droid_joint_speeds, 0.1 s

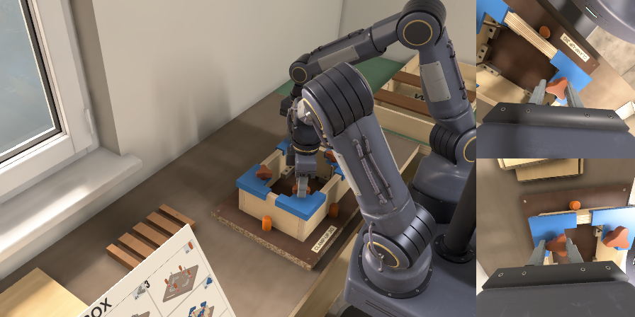R joints -51 42 -45 97 11 56 97, 461 -94 142, 0 0 -100, -100 1 0, 39. L joints -7 23 25 120 -33 55 -92, 344 86 140, 0 0 -100, -56 83 0, 39. Torso joints 465. Base. Camera -67 907 908, 48 -64 -60, -80 -60 1

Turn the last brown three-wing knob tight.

[-0.28, 0.21, -0.50, 0.04, 0.50, 0.05, 1.69, 0.78, 0.32, 0.05, 0.40, 0.04, -0.16, 0.08, -1.90, 0.78, 0.000, 0.000, 0.000, 0.00]
